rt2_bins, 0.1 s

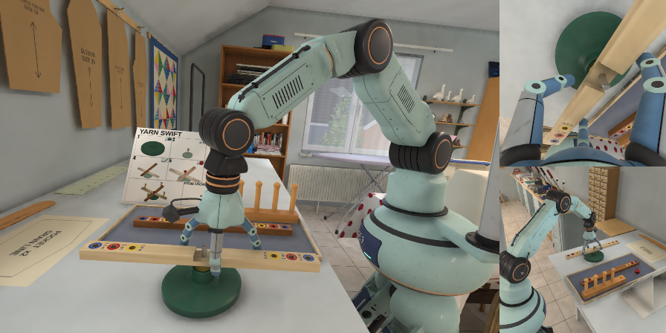R 494 316 927, 1 -5 -100, 9 -99 5, 118, tips 0 -23 146, 76 45 143, -78 46 142. Base. Camera 422 728 1212, 6 -97 -22, -99 -8 8

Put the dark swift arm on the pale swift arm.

0 128 128 129 128 128 128 43 128 128 128 129 128 128 128 128 128 128 128 128
